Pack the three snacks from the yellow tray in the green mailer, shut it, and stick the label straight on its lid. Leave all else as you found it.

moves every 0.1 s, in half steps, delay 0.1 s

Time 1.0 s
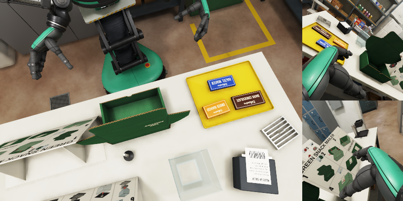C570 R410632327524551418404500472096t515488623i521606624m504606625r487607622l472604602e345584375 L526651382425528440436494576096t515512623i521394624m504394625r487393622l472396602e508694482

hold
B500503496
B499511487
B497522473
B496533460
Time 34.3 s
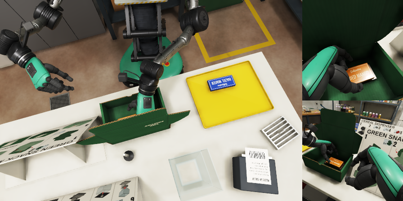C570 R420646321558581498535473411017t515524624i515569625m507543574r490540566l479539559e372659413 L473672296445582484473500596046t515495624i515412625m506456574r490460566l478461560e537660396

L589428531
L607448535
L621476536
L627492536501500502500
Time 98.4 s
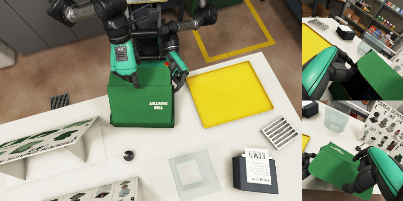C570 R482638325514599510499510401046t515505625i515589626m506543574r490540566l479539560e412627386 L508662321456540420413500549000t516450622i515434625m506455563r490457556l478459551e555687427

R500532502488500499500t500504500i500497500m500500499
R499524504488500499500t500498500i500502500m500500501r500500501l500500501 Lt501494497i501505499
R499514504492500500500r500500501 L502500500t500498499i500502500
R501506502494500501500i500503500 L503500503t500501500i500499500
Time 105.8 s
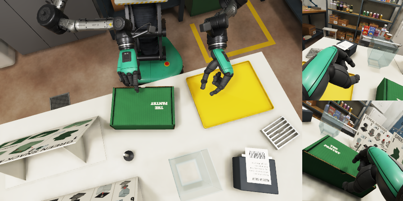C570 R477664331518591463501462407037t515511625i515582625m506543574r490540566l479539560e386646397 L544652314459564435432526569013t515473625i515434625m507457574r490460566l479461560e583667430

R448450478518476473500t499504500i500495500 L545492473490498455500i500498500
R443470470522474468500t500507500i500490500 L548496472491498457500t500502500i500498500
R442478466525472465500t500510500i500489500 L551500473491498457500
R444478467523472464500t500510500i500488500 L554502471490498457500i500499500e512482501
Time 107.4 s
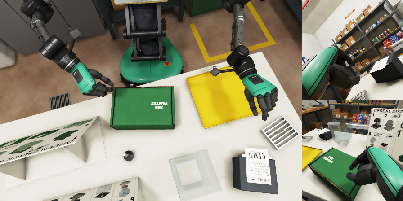C570 R457652321562578507527487405000t515536625i516557626m506543575r490540566l478539560e371644406 L583658293524558422483582555016t515475625i515431625m507457574r490460566l479461560e583664427

hold
B502502499
B509506495
B519511490
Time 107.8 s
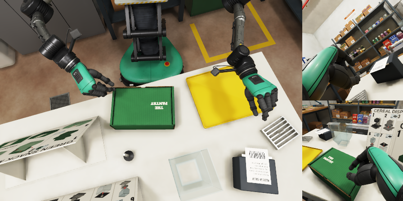C570 R456652320562578506526486405000t515536625i516557626m506543575r490540566l479539560e372644405 L582658292524557422484582555016t515475625i515431625m507457574r490460566l479461560e584664425

B526515487
B529518486
B527517486
B521513489
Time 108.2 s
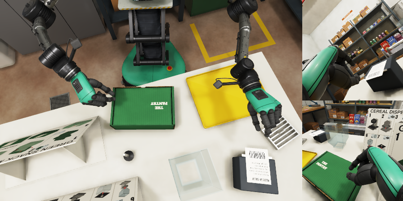C570 R458653308562578504523487403000t515536625i516557626m506543575r490540566l479539560e376644398 L583659276520558421485582556016t515475625i515431625m507457574r490460566l479461560e589664410

B511507494
hold
hold
hold
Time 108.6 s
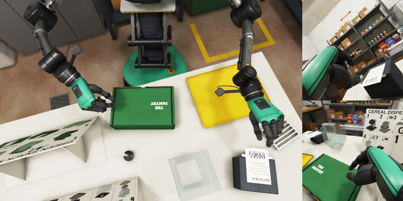C570 R458652307563578503522487403000t515536625i516557626m506543575r490540566l479539560e377644397 L582658273520558421486582556016t515475625i515431625m507457574r490460566l479461560e590663406

hold
hold
hold
hold
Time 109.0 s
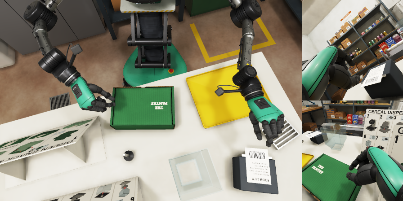C570 R458652306562578503522487403000t515536625i516557626m506543575r490540566l479539560e377644397 L582659272520558421486582556016t515475625i515431625m507457574r490460566l479461560e590664406

L497506506
L494514509
L492522509
L494522509
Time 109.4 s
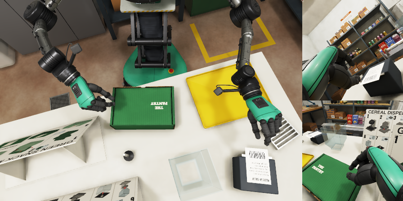C570 R458652307562578503522487403000t515536625i516557626m506543575r490540566l479539560e377644397 L581661274520558421486582556016t515475625i515431625m507457574r490460566l479461560e590665407

L495532505
L498540502
L498544498
L499538494498500500500
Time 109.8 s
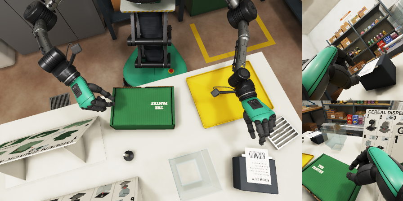C570 R458652307562578503522487403000t515536625i516557626m506543575r490540566l479539560e377644397 L581668274520558421486582556016t515475625i515431625m507457574r490460566l479461560e588669409

L498526487
L499514480
L497504473
L495502469
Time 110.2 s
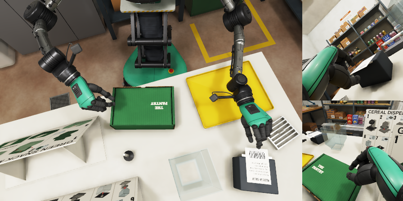C570 R458652307562578503522487403000t515536625i516557626m506543575r490540566l479539560e377644397 L580672270520557420486582555016t515475625i515431625m507457574r490460566l479461560e583671406

L497498469
L497496473t500496500i500502500
L497498483t500494500i500504500
L497498491
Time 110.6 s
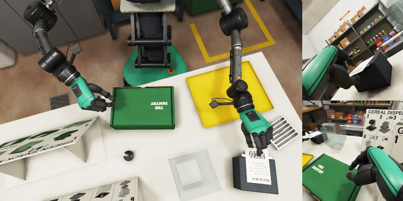C570 R458652306562578503522487403000t515536625i516557626m506543575r490540566l479539560e377644397 L580672265520557420486582555012t515472625i515433625m507457574r490460566l479461560e579671401

Lt500495500i500504500
L499496504t500495500i500504500
L499496506t500495500i500504500
L499496506t500495500i500505500
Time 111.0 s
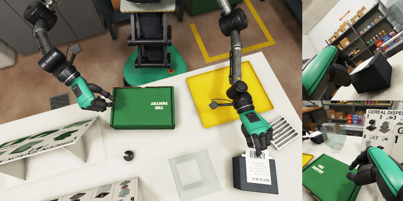C570 R458652307562578503522487403000t515536625i516557626m506543575r490540566l479539560e377644397 L580672265520557420486582555004t515466625i516438625m507457574r490460566l479461560e579671401

L499498506t499495500i500505500
L499498506t500495500i501505500
L501496506t500495500i501505500
L501496506t500495500i501505500
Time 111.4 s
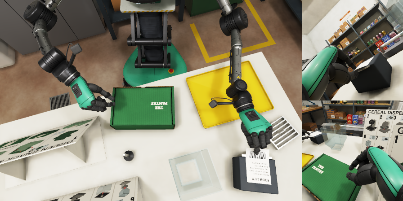C570 R458652307562578503522487403000t515536625i516557626m506543575r490540566l479539560e377644397 L579671266520557420486582555000t515460625i516444626m507457574r490460566l479461560e580671401

L501498506i500505500
L499496504t500497499i500502499
Lt500493497i501506497m500500499r500500499l500499498
Lt501489495i502510495m500500497r500500497l501500497
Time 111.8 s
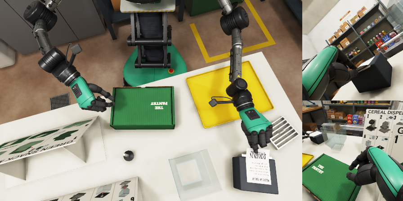C570 R458652306562578503522487403000t515536625i516557626m506543575r490540566l479539560e377644397 L579671267520557420486582555000t515459625i516446626m507457574r490460566l479461559e581671402

Lt501489496l501500497
L499498504i502511496m500500497r500500497l501499497
Li502512496m500500497r500500497l501500497
L500494502m500500497r500500497l500500498e510490500
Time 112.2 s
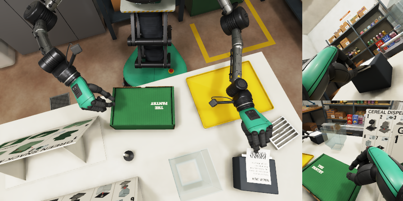C570 R458652306562578503522487403000t515536625i516557626m506543575r490540566l479539560e377644397 L580671267520557420486582555000t515457624i517445626m507457570r490460562l479460555e581671402

L498486500m500500497r500500497l500500498e511486498
L500478498e509486495
L499472496m500500497r500499497l500499498
L499462492
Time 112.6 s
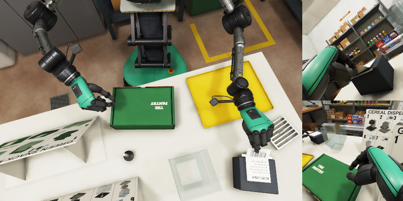C570 R458652307562578503522487403000t515536625i516557626m506543575r490540566l479539560e377644397 L579666266520557420486582555000t515457624i517446625m507456566r490459558l479460553e582668401

L500454490m500500497l500499498
L500446490m500499498r499499499
L498440489
L500428490
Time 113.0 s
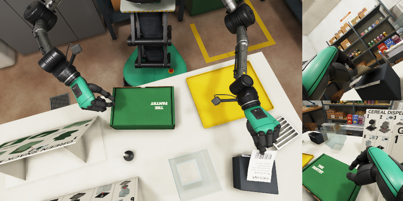C570 R458652307562578503522487403000t515536625i516557626m506543575r490540566l479539560e377644397 L579657264520557420486582555000t515457624i517446625m507456563r490458557l478459551e584663398

L497416493m500499499r500499499l500499499
L488410508500502498500e522456492
L480412521498500498500e524462500
L479430527496500497500
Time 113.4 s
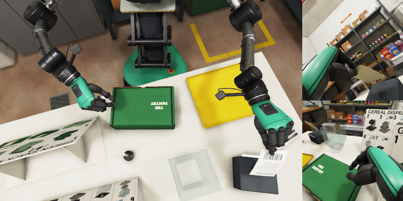C570 R458652306562578503522487403000t515536625i516557626m506543575r490540566l479539560e377644397 L577639265520556420487583555000t515457624i517446625m507455563r490458556l478458551e587655396

L479454525498500498500
L489476514
hold
hold
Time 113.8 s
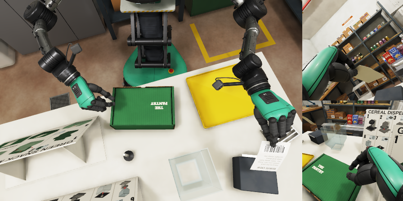C570 R458652307562578503522487403000t515536625i516557626m506543575r490540566l479539560e377644397 L575633268521556420488583554000t515457624i517446625m507455563r490458556l478458550e589654397

hold
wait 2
L500498500
hold
hold
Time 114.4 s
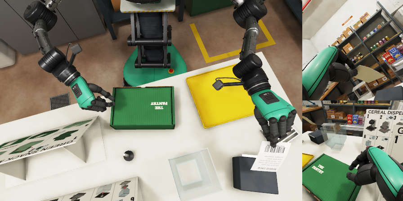C570 R458652307562578503522487403000t515536625i516557626m506543575r490540566l479539560e377644397 L575633268521556420488583554000t515457624i517446625m507455563r490458556l478458550e589654397

L500498502
hold
L497498504
R500500500 L481496513498500500500
L461494528496498499500
R498502498 L431494547
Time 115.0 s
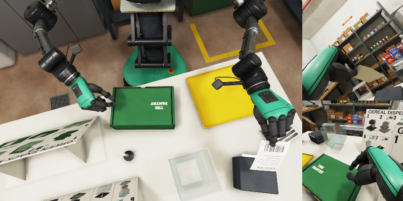C570 R458652306562578503522487403000t515536625i516557626m506543575r490540566l479539560e377644397 L572633270521555419488584554000t515457624i517446625m507455563r490458556l478458550e589655397

L406490563496496499500
R497502495 L394490571496496499500e486522500
R497504493 L390490570496496499500e477522492
R497504491 L391494566496496499500e466524484
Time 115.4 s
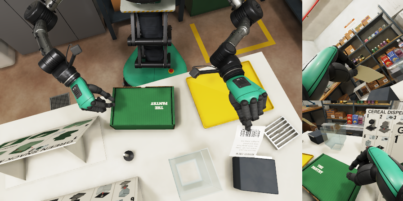C570 R457653306562578503522487403000t515536625i516557626m506543575r490540566l479539560e378644396 L554631283523552418487585551000t515457624i517446625m507455563r490458556l478458550e586660398

R497506491 L387498564496496499500e453528476
R496506489 L384502559496496499500e444530470
R496506489500502500500 L381504556496496499500e433530466
R496506489 L380508550496496499500e423528466
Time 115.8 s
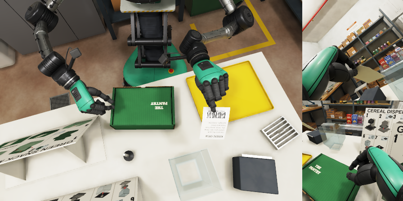C570 R457654303562578503522487403000t515536625i516557626m506543575r490540566l479539560e379645395 L531631295526550417486587548000t515457624i517446625m507455563r490458556l478458550e576666393

R496506489 L378510548494496499500e414524467
R496506489 L378512546494496499500t502491497r500499500e410520470
R496506489 L379514544496496499500e405516473
R496506489 L379514544496496499500e403510477
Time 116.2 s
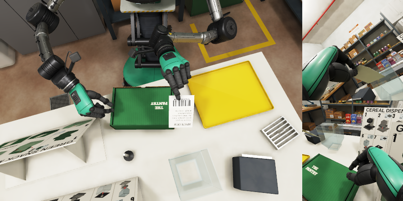C570 R456656301562578503521487403000t515536625i516557626m506543575r490540566l479539560e380645394 L507633305528546416485589544000t515457624i517446625m507455563r490457556l478458550e557670386

R497506491 L381516542494496499500e401506483
R497506491498502500500 L388524539494496499500e408506490
R497504493 L401534533
R497504495 L431548521498498500500
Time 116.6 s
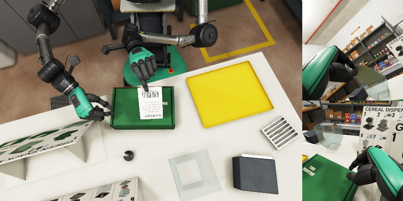C570 R455657299563578502521486403000t515536625i516557626m506543575r490540566l479539560e381645394 L483638312531543415484590540000t515457624i517446626m507455563r490457556l478458550e539671384

R499502496 L462556508
L484552501
R500500498 L492536499
L496518499
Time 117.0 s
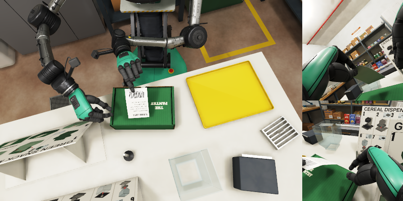C570 R455657298563578502520486403000t515536625i516557626m506543575r490540566l479539560e381645394 L475649314532543415484590539000t515457624i517446626m507455563r490457556l478458550e535675387

hold
hold
hold
R502500500 L498504502
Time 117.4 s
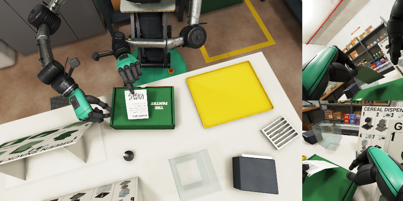C570 R455657298563578502520486403000t515536625i516557626m506543575r490540566l479539560e381645394 L475650314532543415484590540000t515457624i517446626m507455563r490457556l478458550e535675387

R506502499 L495510503500502500500
R510506500 L491516505
R514508498 L489520506500502500500
R521510498 L491522505
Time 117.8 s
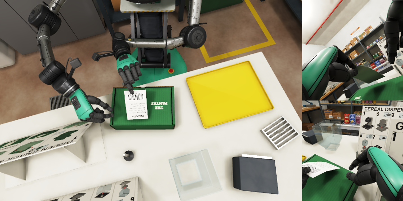C570 R456658298563578502520486403000t515536625i516557626m506543575r490540566l479539560e382646393 L473653315531543415484590540000t515457624i517446626m507455563r490457556l478458550e534676388

R523512498 L495522505500502500500e504502503
R523514498 L499522506
R523512498 L501522508
R521512498 L501524508
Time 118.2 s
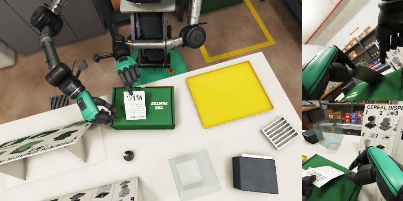C570 R460661297563578502520486403000t515536625i516557626m506543575r490540566l479539560e384647392 L473657316530543415485590540000t515457624i517446626m507455563r490457556l478458550e535677389

R517508497 L501522508
R513506498 L501518508
R508502499 L499512506
R504502501
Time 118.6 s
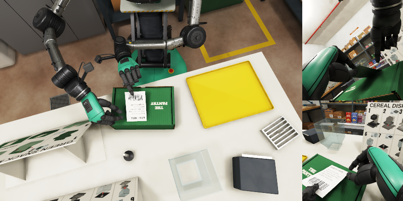C570 R464663297563578502520486403000t515536625i516557626m506543575r490540566l479539560e385648391 L473661317530543415485590540000t515457624i517446626m507455563r490457556l478458550e535678390

hold
hold
hold
R514500500 L504500501500504500500
R529504499 L508500501500506500500
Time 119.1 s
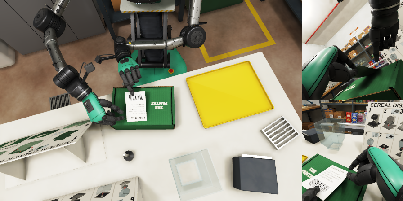C570 R464663297563578502520486403000t515536625i516557626m506543575r490540566l479539560e386648391 L472662317530543415485590540000t515457624i517446626m507455563r490457556l478458550e536678390

R547510498502500502500 L510500502500508500500
R555516497 L510498502500510500500
R545524500
R524530500
